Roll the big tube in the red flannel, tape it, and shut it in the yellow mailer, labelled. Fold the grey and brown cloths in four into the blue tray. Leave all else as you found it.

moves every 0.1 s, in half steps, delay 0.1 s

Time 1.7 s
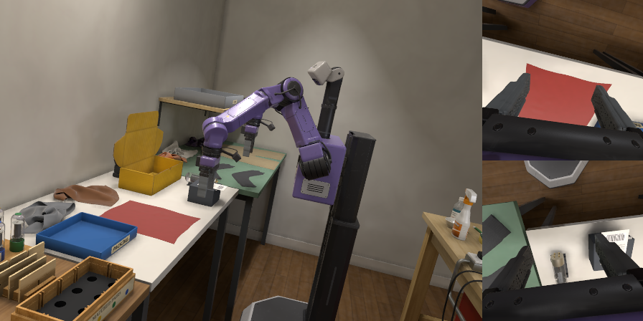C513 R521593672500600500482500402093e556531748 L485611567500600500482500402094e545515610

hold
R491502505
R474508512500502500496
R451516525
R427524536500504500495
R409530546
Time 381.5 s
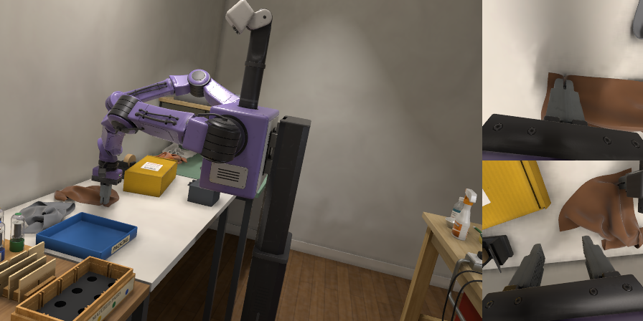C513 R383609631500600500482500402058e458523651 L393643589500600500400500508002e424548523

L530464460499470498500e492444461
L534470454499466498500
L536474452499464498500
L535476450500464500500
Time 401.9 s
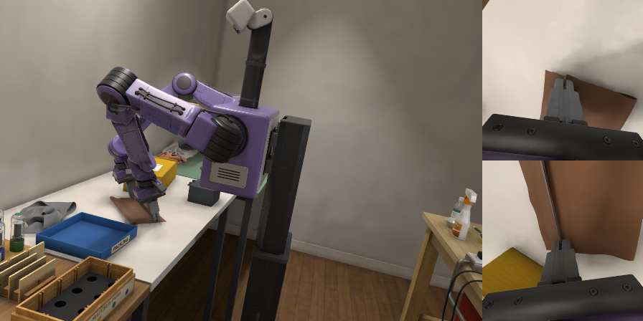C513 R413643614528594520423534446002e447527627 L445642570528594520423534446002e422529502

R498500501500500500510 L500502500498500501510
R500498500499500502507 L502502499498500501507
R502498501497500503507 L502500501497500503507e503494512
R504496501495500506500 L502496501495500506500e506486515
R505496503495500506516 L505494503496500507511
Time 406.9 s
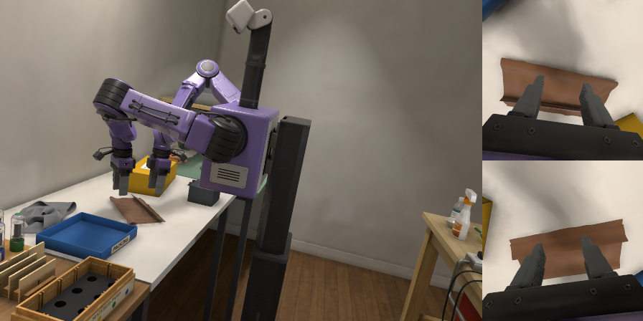C513 R436627597496600497557500418055e465512651 L409626578504600503442500582055e420536502

R494526493 L512528507505500494500
R491536492500500500504 L515536508505500494504
R491544490 L517542509506500492500e494536502
R489548491500500500504 L518544511506500492504e494542502
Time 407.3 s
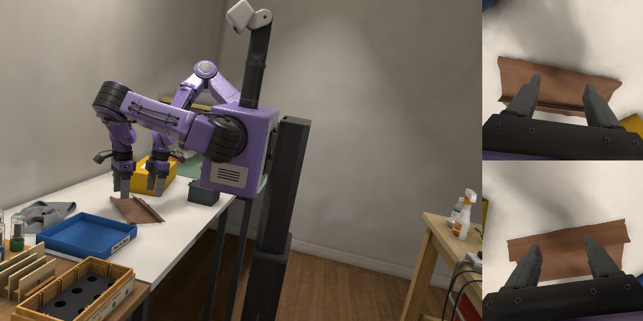C513 R435630596496600497557500418065e463513649 L410630579506600504442500582065e420538502

R489548491 L518544511506500492500e496540499
R489548491 L520546511506500492500
R491548492 L517546509
R494546493e475536487 L515546508503500495500
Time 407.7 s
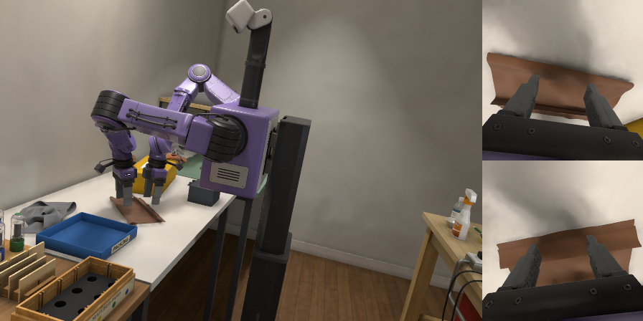C513 R434637595496600497557500418069e458518646 L413637580510599507442500582069e419544502

R495540497e480530489 L511540507
R498532499e486524494 L507534504
R500520500 L505520503502500499500
R500510500
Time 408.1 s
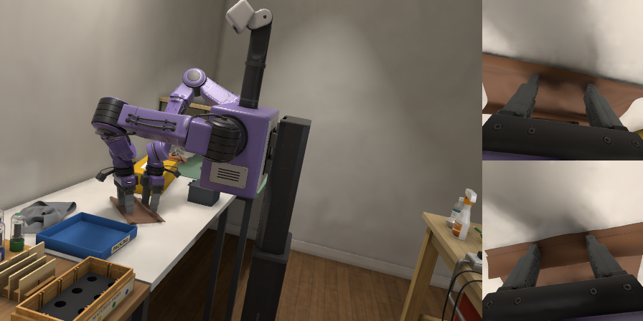C513 R433644594496600497557500418069e454523643 L415644582513599508442501582069e419549504

L499504498501500502500
L494502495497500503500
L487502491495500506500
L482502489494500508500
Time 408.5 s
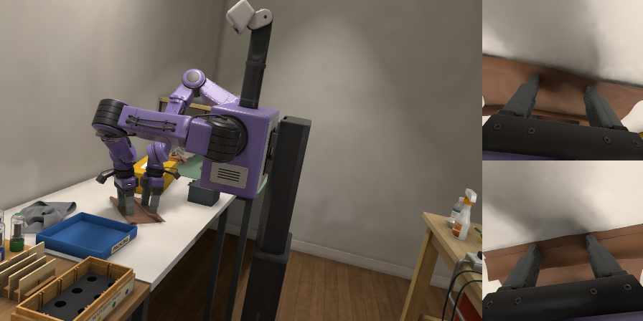C513 R433645594496600497557500418069e454523643 L415644582512599509442500582069e419549504

L479504485493500511500
L479502485493500511500
L480502487493500511500
R500504500500500500500 L482502489
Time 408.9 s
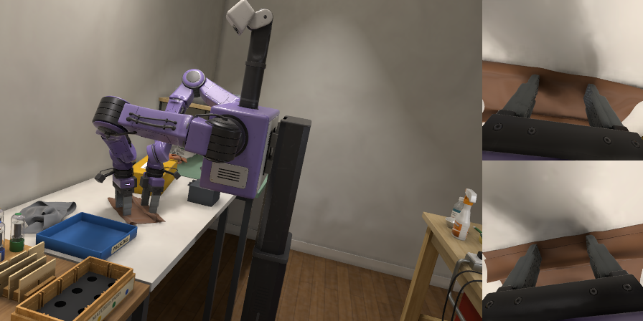C513 R433645594496600497557500418069e454523643 L412644580508600505442500582069e419548505

L489502493497500505500
hold
hold
hold
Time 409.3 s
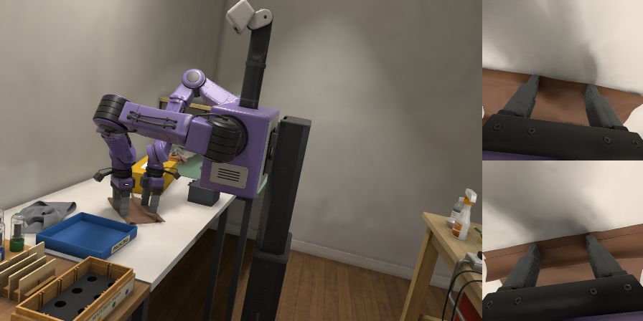C513 R433645594496600497557500418069e454523643 L410645578504600503442500582069e419547506

R500504500503500495500 L500502500
R500504500506500492500 L500504500
R500504500507500489500
R502504499509500487500 L500504500
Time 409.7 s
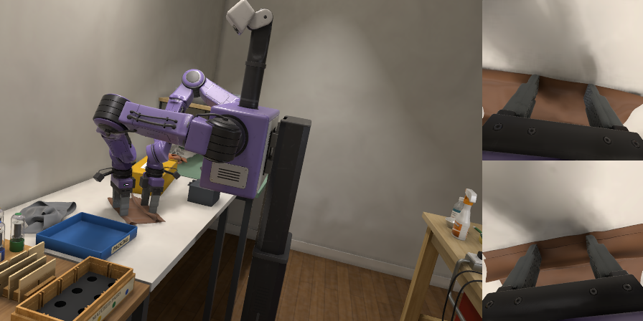C513 R433645594497600498557500418069e454523643 L410645578504600503442500582069e419547506

R502504501
R505504503
R508504506
R513504509
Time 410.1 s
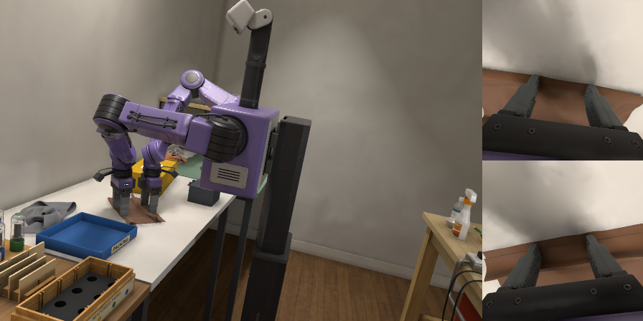C513 R433645594502600502558500418069e453524641 L410645578504600503442500582069e419547506

R514504511
R516504512
R516504512
R516504512
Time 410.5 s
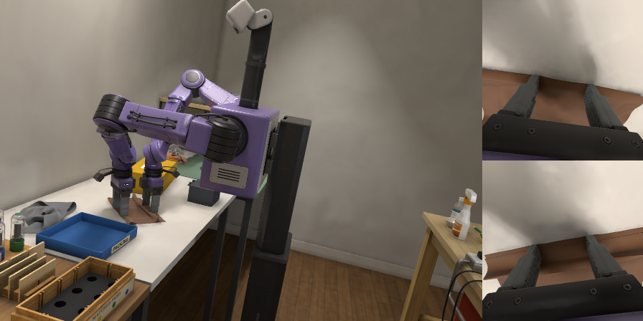C513 R434645595502600502557500418069e453524642 L411645578504600503442500582069e419547506

R514504511
R511504509
hold
hold
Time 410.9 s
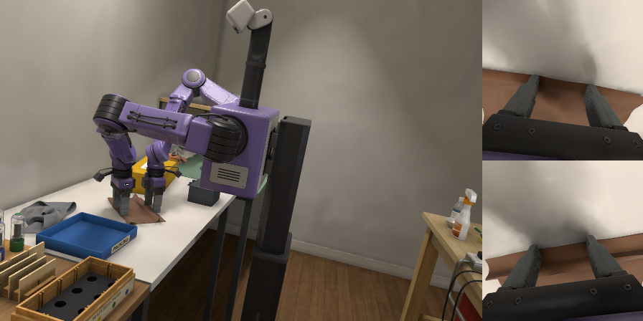C513 R436645596502600502557500418069e454523643 L411645578504600503442500582069e419547506

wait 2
R502498501500500500500 L501498502
R499494498499500502500 L503494503
R489494493 L506494505499500502500
R481498487497500505500 L506496505
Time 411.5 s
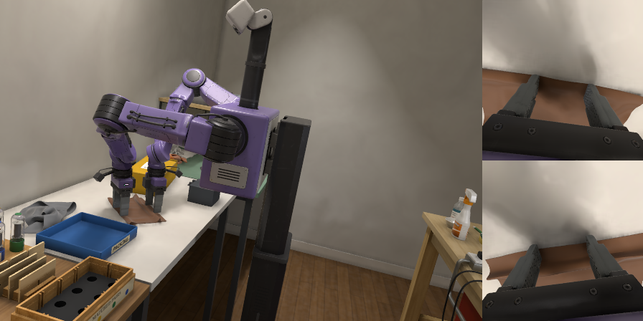C513 R436645597502600501557500418069e454522643 L411645579504600503442500582069e419546506

R481504487 L506502505497500503500
R489510491 L502508501
R495510497 L502510501
hold
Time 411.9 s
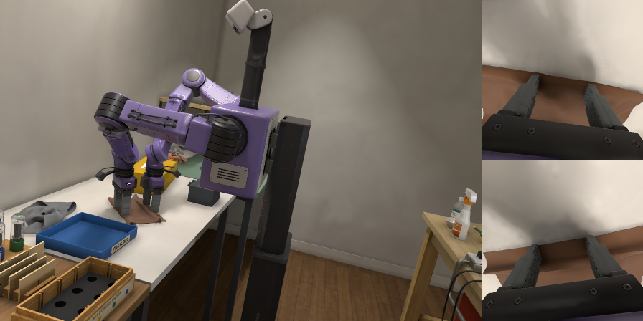C513 R434645595500600500558500418069e453523642 L411644579503600502443500582069e420546507

hold
hold
R500506500500500500495 L500504500500500500495
hold
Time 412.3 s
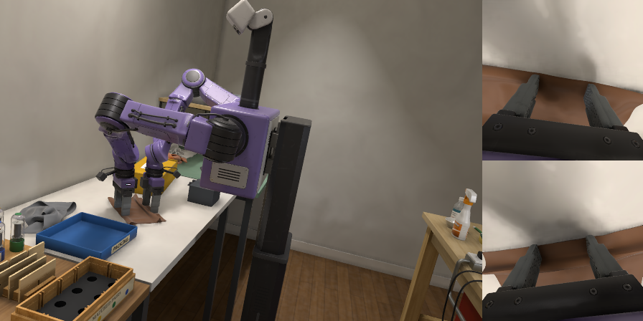C513 R434645595500600500558500418069e453523642 L412645579502600502442500582069e420546508

R500506500500500500497
R501506502500500500490
R499506502
R499506502500500500509
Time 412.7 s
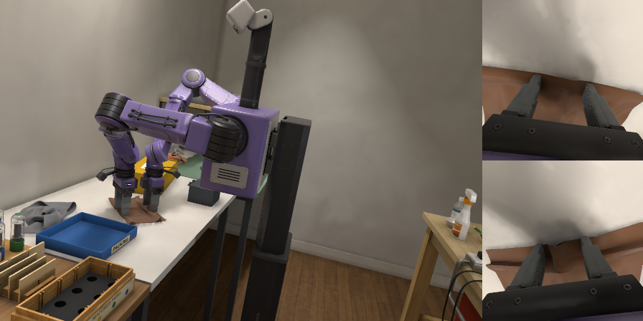C513 R434645595500600500558500418054e453523642 L412645579502600502442500582064e420546508

hold
hold
hold
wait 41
R501506502500500500495 L499504498502500499495
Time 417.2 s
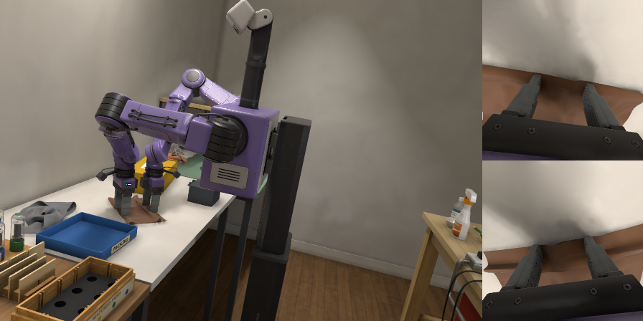C513 R434645595500600500558500418063e453523642 L412645579502600502442500582064e420546508

hold
R501506502500500500495 L499504498500500500497
hold
R501506502501500498495 L498504501499500498495
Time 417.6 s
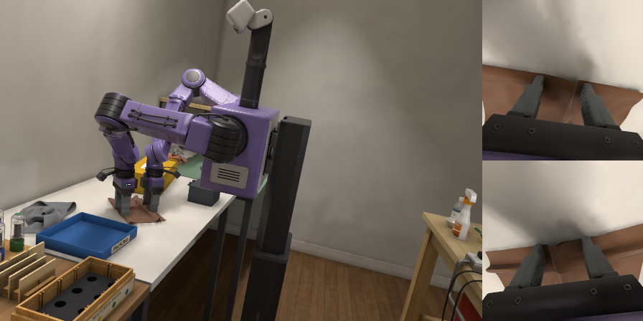C513 R434645595499600500558500418056e453523642 L412645579502600502442500582057e420546507

Re497508505
hold
R500506500500500500500 L498504501500500500500
hold
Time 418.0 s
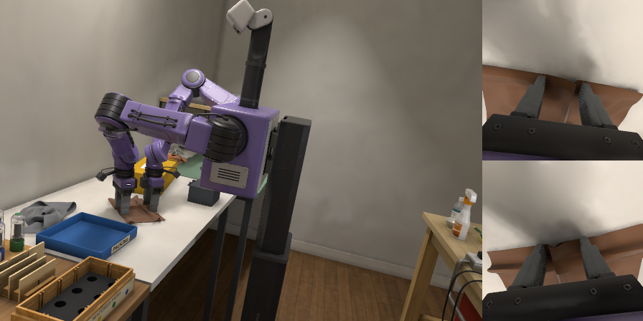C513 R434645595500600500558500418051e453523642 L412645579503600502442500582052e420546508

hold
R501506502500500500495 L500504500500500500495
hold
R499506502500500500497 L500504500500500500497
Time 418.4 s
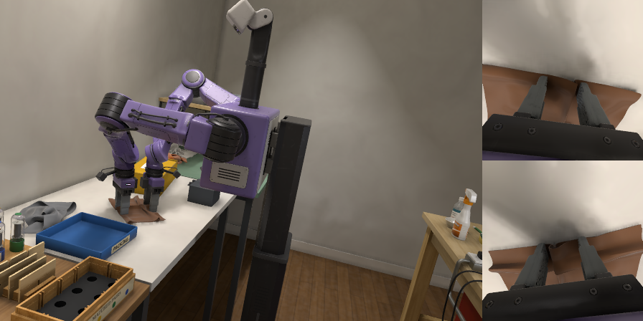C513 R434645595500600500558500418047e453523642 L412645579502600502442500582047e420546508

hold
R499506502500500500495 L500504500500500500495
hold
R500506500500500500495 L499504498500500500495
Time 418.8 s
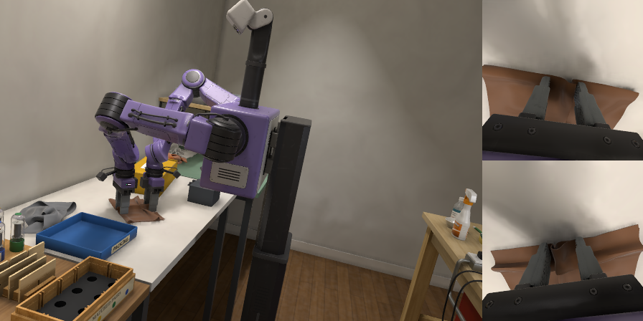C513 R434645595500600500558500418039e453523642 L412645579502600502442500582039e420545508

hold
R500506500500500500497
hold
R501506502500500500495 L498504501499500498495
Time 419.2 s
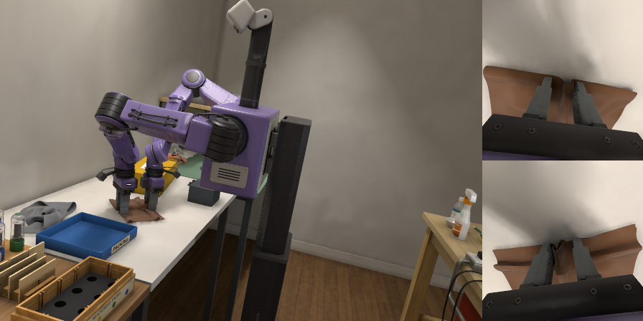C513 R434645595500600500558500418032e453523642 L412645579502600502442500582034e420545508

Le499508498
L498504501500500500497
L498504499500500500500
hold
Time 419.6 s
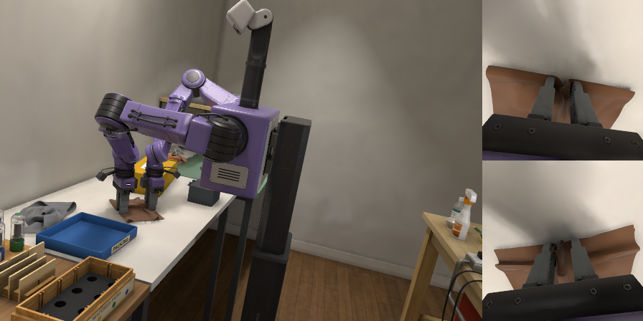C513 R434645595499600500558500418027e453523642 L412645579502600502443500582026e420546508

hold
hold
R501506502501500498495 L500504500500500500495
hold
R501506502501500498497
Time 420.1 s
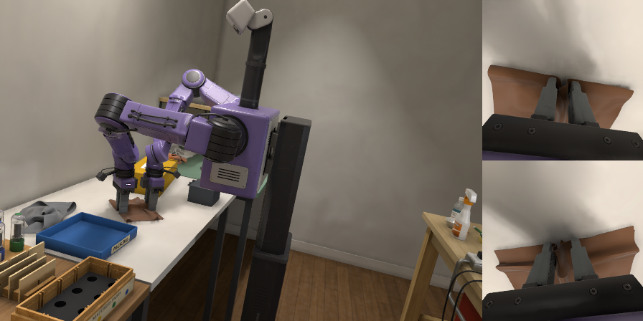C513 R434645595499600500558500418023e453523642 L412645579502600502443500582022e420546507

R501506502500500500500
hold
R500506500500500500495 L500504500500500500495
hold
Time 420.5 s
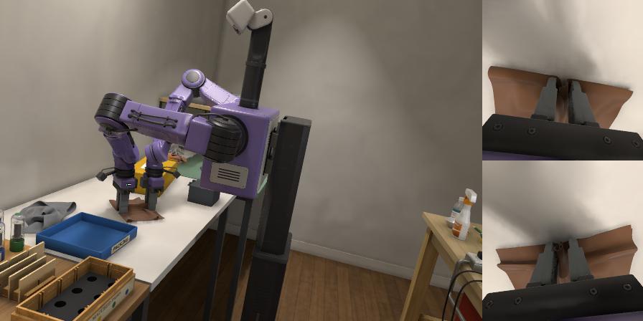C513 R434645595500600500558500418021e453523642 L412645579502600502443500582022e420546507

R500506500500500500497 L498504501499500498497
hold
R501506502500500500495 L498504501499500498495
hold
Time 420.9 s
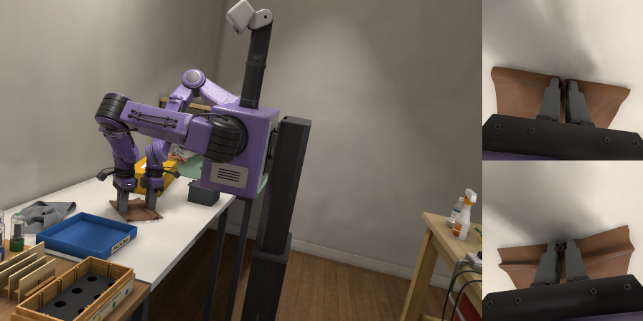C513 R434645595500600500558500418014e453523642 L412645579503600502443500582014e420546508

hold
R501506502499500498497 L499504498500500500497
hold
L499504498500500500503
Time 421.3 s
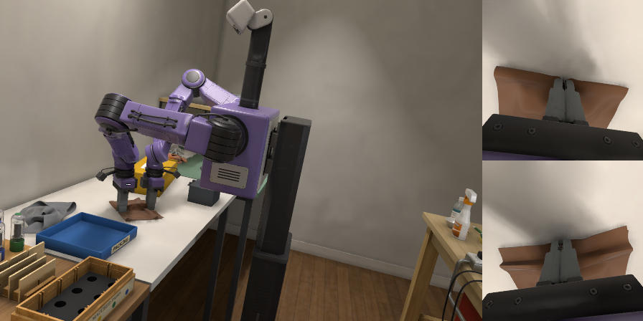C513 R434645595500600500558500418004e453523642 L412645579503600502443500582004e420546507

hold
R501506502502500499497 L500504500500500500497
hold
hold
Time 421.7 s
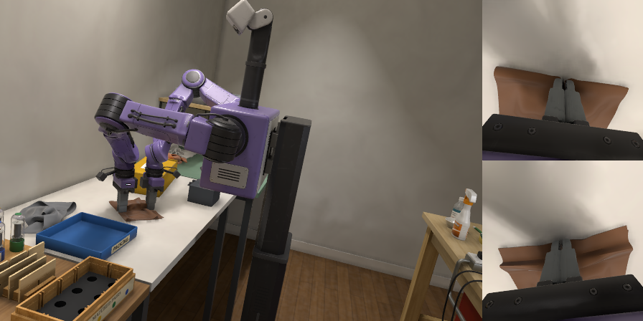C513 R434645595500600500558500418003e453523642 L412645579503600502443500582003e420546507

hold
hold
R500506500500500500505 L498504499500500500505
hold
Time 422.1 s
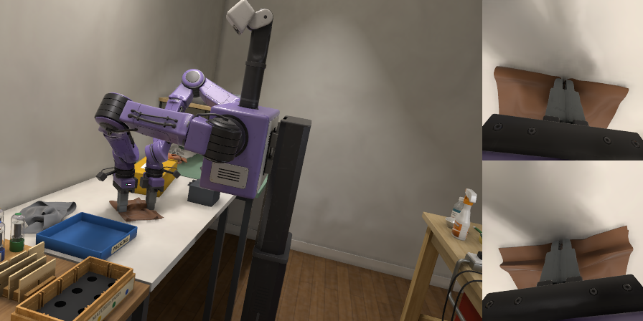C513 R434645595500600500558500418003e453523642 L412645579502600502443500582003e420546507

hold
hold
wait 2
Re501516518
Re505542546
